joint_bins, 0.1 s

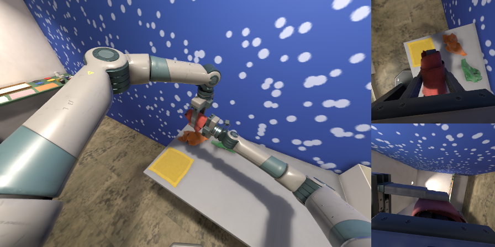R joints 43 33 -57 103 153 0 171, 701 16 451, 57 81 17, 8 15 -98, 6. L joints 106 4 -107 77 101 -84 -55, 662 -30 426, 9 14 -99, 82 -58 0, 62. Torso joints 898. Base. Head 3 40. Camera 142 3 852, 76 4 -65, 5 -100 0

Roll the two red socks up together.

128 128 128 128 128 128 128 10 128 128 128 128 128 128 128 117 128 128 128 128 128 128
